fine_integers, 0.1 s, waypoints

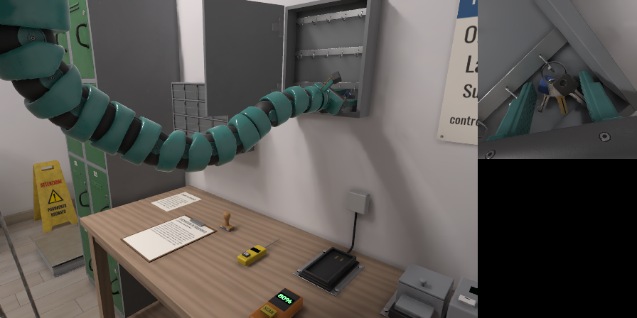R 561 -906 551, 55 -84 0, -74 -48 -47, 50. Camera -449 -550 616, 97 0 -26, 0 -100 0
56060,-90632,55087,14732,-13553,19433,5020

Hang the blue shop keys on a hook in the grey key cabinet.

56107,-90867,54768,14715,-13562,19430,4771
